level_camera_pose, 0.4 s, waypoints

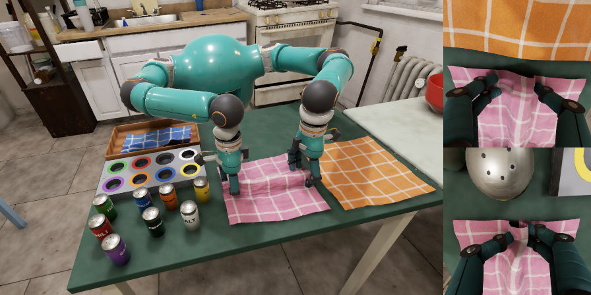R -5 465 417, 0 100 0, -21 0 98, 6, tips 0 -10 139, 12 14 142, -12 13 142. L 194 463 454, -1 100 1, 22 1 -98, 53, tips 0 34 146, 12 -38 147, -12 -33 147. Base. Camera 480, -4 61 79, 100 6 0
R499616354500600500479500598006t500500500i500500500m500500500 L549616364499600501522501402053t500500500i500500500m500500500 B500500500

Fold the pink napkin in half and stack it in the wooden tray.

R499616354500600500479500598052t500475507i500521504m500522504 L549616363499600500522500402007t500475493i500521496m500520495
